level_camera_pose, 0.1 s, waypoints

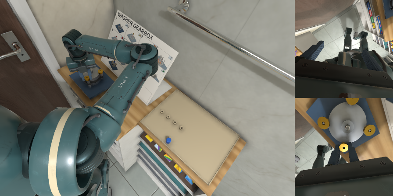R -249 590 518, 0 100 1, 94 0 35, 23. L -593 226 286, 0 100 0, 100 0 2, 110. Base. Camera 679, 6 82 57, 100 -8 0
R438648380500600501594500535023 L352557321500600500600500502110 B500500500

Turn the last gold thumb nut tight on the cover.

R438647380500600501599500486013
